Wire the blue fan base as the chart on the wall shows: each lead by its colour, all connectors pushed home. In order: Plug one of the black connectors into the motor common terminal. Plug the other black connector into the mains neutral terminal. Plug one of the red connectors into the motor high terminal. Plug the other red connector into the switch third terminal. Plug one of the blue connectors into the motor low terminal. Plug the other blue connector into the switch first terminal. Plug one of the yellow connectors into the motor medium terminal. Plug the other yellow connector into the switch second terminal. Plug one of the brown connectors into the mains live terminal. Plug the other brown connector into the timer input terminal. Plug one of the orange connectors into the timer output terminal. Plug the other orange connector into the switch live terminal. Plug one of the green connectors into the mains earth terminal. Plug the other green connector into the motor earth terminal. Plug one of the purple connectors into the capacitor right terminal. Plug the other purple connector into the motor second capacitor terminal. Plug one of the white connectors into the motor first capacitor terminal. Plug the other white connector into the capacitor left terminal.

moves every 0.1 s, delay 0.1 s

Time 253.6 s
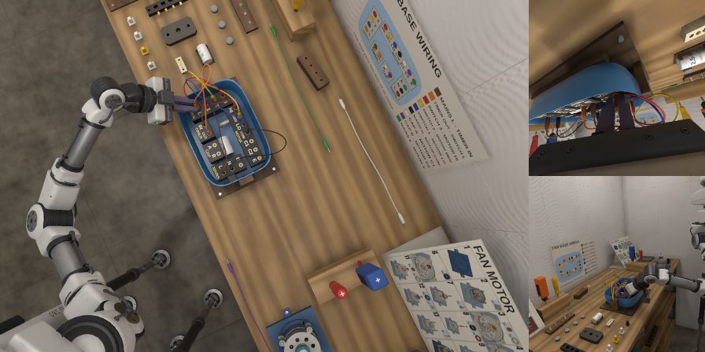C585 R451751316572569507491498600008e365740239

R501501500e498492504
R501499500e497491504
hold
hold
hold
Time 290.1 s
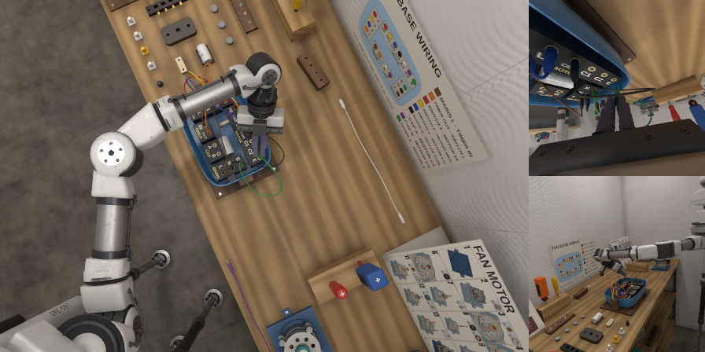C585 R494744282494572431600500491008e423695274

R499506500
R501507500
R501507500
R500505500
hold
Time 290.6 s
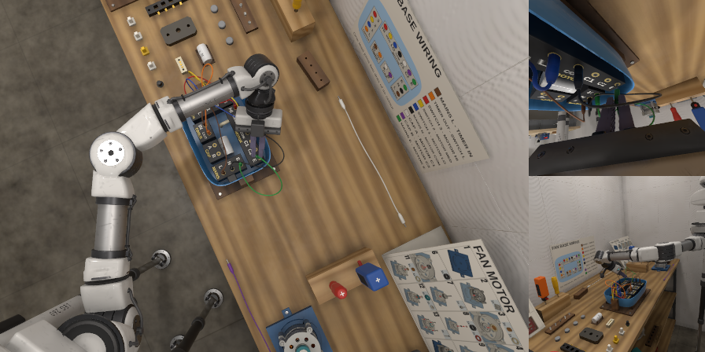C585 R493746282494572430600500491008e422697274

hold
R501503500
R502503500
R503503500
R503504500
Re504497499
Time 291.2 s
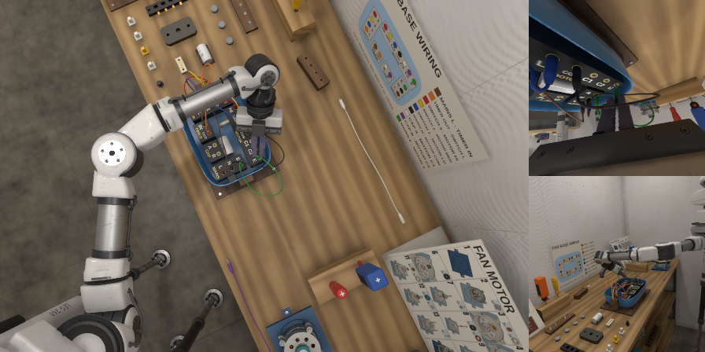C585 R494746282494571430600499491006e423697274

hold
hold
R500504498
hold
R500506498
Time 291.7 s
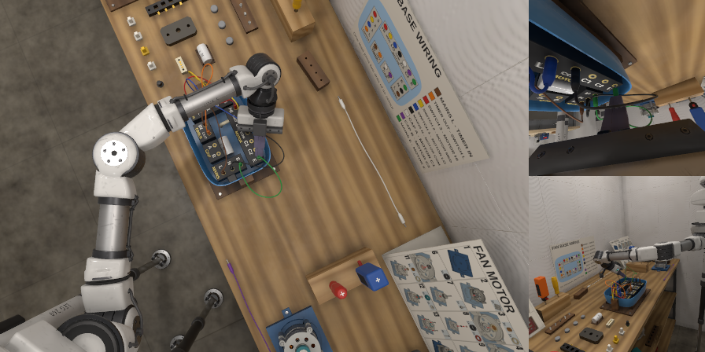C585 R494746283494571430600500492000e423696274

R499511499
R499516500
R499521500500500501500
R499524499e500508500
hold
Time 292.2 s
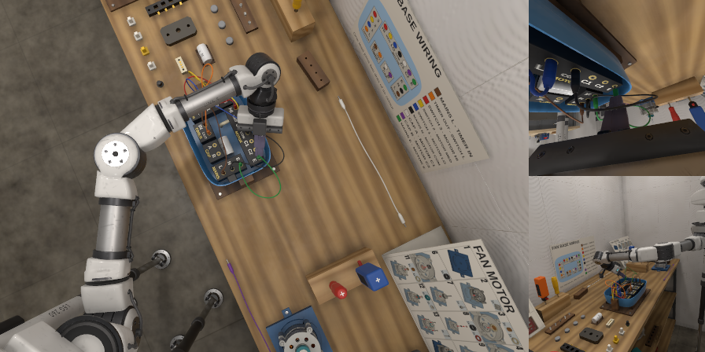C585 R494747283495570429600499492000e424698274

R499520498
R499513498
R499508498
R500507498
hold
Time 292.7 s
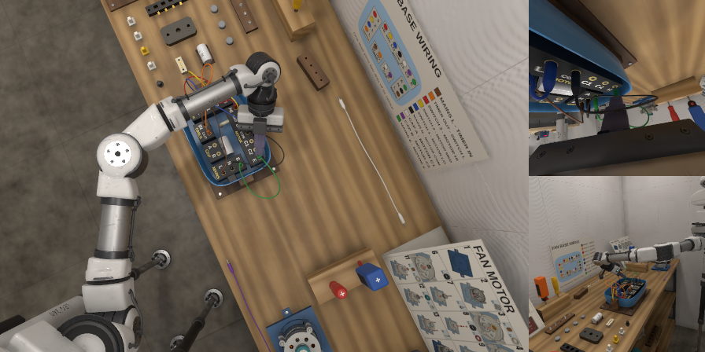C585 R494747283495570428600499492000e424698274

hold
R500503500
R500500501501500500521
R500499501
hold
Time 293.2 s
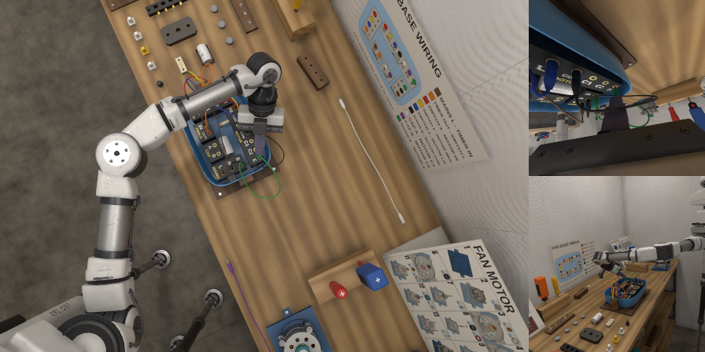C585 R495747283494571429600500492000e424697274

hold
hold
hold
hold
hold
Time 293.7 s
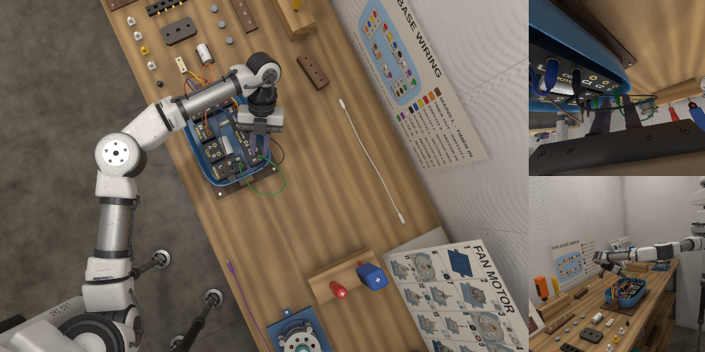C585 R494747283494571430600500492021e424697274

hold
hold
R500505499
R500509497e501500501
R500509497
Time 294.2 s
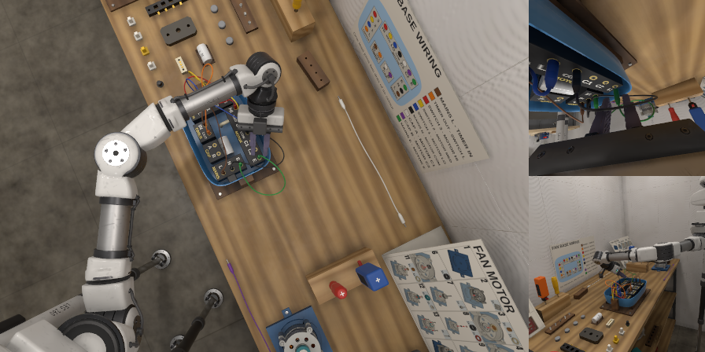C585 R494748283494571430600500492021e424697274

R500506498
hold
hold
hold
R500500499500500501479
hold
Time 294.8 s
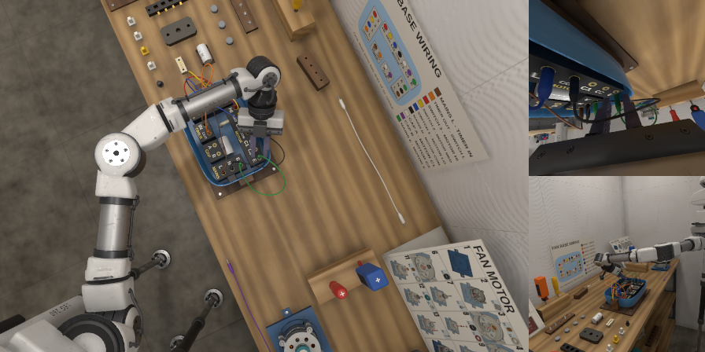C585 R494750282495571430600500492021e424698274

hold
hold
hold
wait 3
R500506500
R500511501
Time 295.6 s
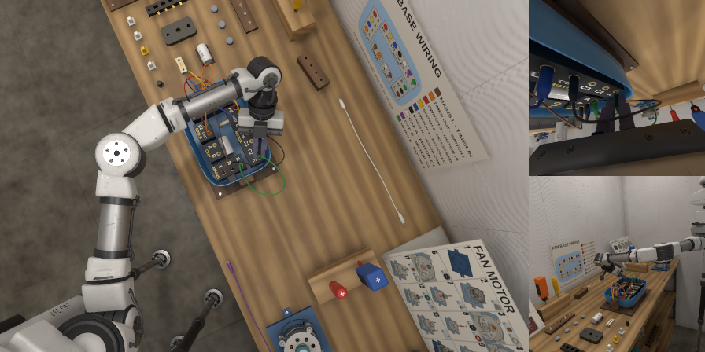C585 R494750282494571430600501492008e424698274

R500516501
R499518500
hold
R499513500
R499507500
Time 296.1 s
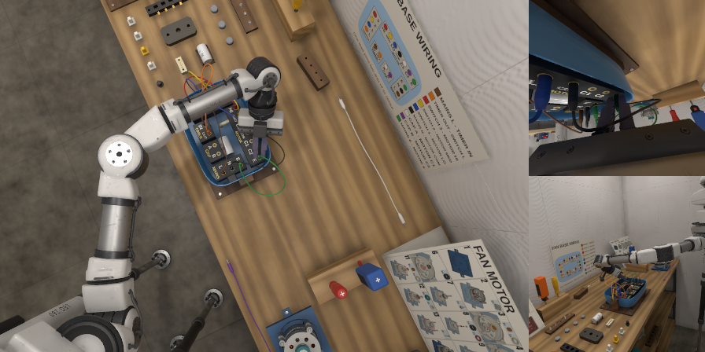C585 R495751282495570428600499492008e425700274

R499500500503501501500
R499499500
hold
hold
R499500501500500500510
R500500501500500500508
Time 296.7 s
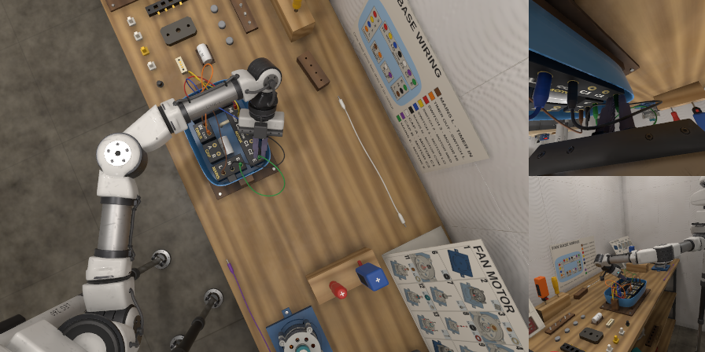C585 R495751282494571430600500491008e424699274

hold
R500501500
hold
R500500500
hold
hold
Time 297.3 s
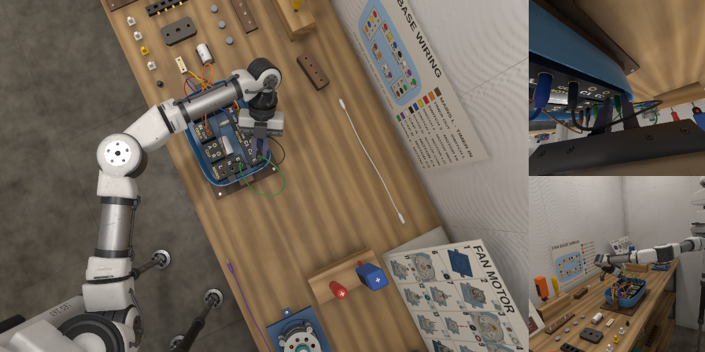C585 R494751282494571430600500491016e424699274

hold
R500495505
R501488510e507491500
R502475512502499500500e506482500
R502462510505498500500e500476500
R502451503509496499500e488466499
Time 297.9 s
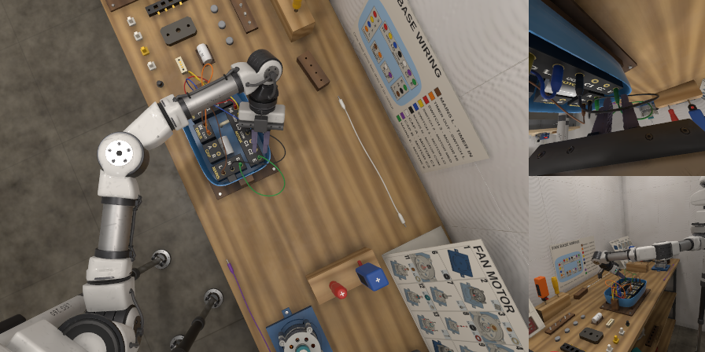C585 R495745286494572431600500492016e426696274

R501446495512494499513e479459497
R501444489515492499500e471455493
R501444486517491500500e473453490
R501445485517491501500e477452486
R501445484517491501500
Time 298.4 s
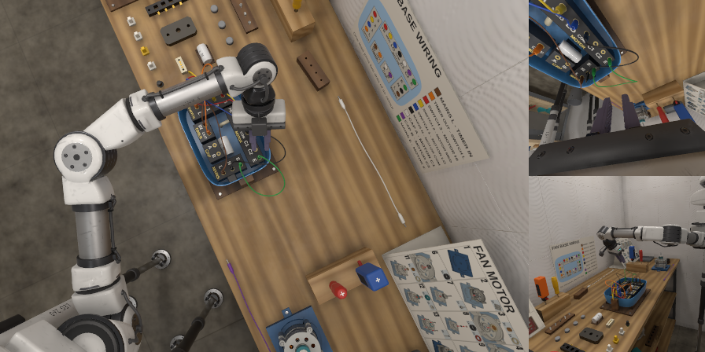C585 R495716281502589454600501506029e414671270

R502446483517491501500e486464485
R503449480517491502500e492473488
R508463475517491503500e500484493
R514482471517491504500e507491497
R514511469517491504500e508504503
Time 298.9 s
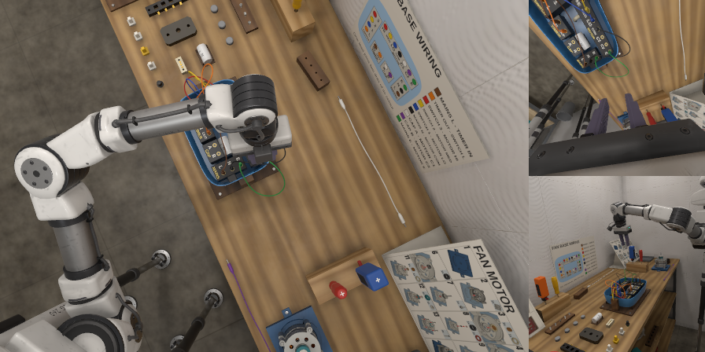C585 R499695270503599484598501522029e411658265

R510532469517490505500e507507504
R500543466516490505500e505510505
R494542463516491506500e507507504
R488539461516491506500e511500501
R484537460516490507500e518502502
